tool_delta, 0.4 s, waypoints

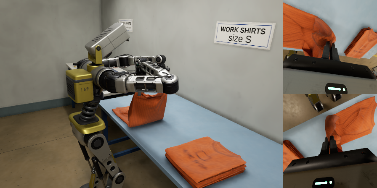R -6 455 1260, -7 99 12, -36 -14 92, 5. L 161 457 1358, 12 97 -21, 60 -24 -77, 4. Base. Camera 724, 1 34 94, 100 -2 0

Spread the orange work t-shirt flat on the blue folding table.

R498509501500500496496 L506486497500500500496 B500500481
